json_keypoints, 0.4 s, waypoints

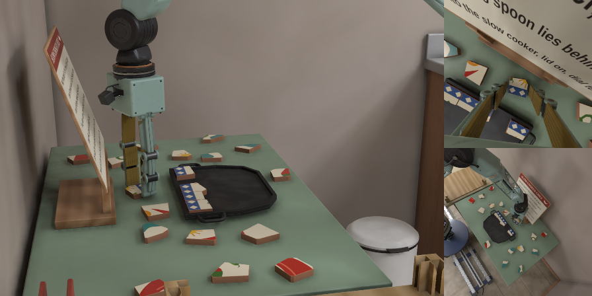R 794 203 32, 0 0 -100, 96 -28 0, 67. Base. Camera -219 1145 539, 61 -74 -30, -77 -63 -1
{"arm": {"points": [793.9, 203.2, 151.7, 751.9, 215.1, 31.7, 835.6, 190.7, 31.7]}, "base": [0.0, 0.0, 0.000]}

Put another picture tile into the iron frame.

{"arm": {"points": [794.2, 203.3, 151.5, 760.8, 212.3, 31.5, 827.0, 193.6, 31.4]}, "base": [-0.2, 0.2, 0.000]}
